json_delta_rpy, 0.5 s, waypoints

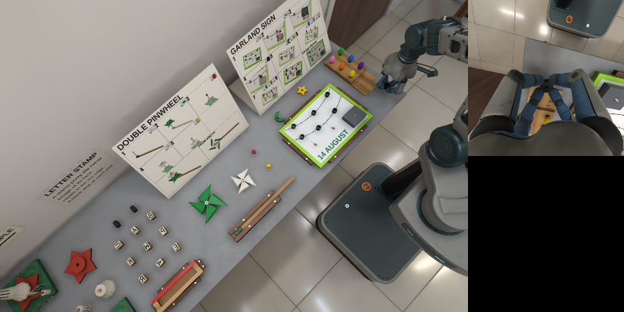R -191 -405 57, -1 0 -100, 86 -51 0, 21, tips 0 -19 157, 21 0 157, 0 21 157, -19 0 157. Base. Camera 561 -276 1040, -14 -31 -94, -74 67 -11

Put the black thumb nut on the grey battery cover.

{"arm": {"position": {"x": 97.7, "y": -1.3, "z": 20.4}, "rotation": {"roll": 0.6, "pitch": -0.4, "yaw": 57.9}, "grip": 0.04, "thumb": {"thumb_x": 0.0, "thumb_y": 8.8, "thumb_z": -3.9}, "index": {"index_x": -13.6, "index_y": 0.0, "index_z": -6.6}, "middle": {"middle_x": 0.0, "middle_y": -13.9, "middle_z": -6.7}, "ring": {"ring_x": 13.9, "ring_y": 0.0, "ring_z": -7.0}}, "base": {"forward": -0.1, "left": 0.0, "turn_left": 0.0}}
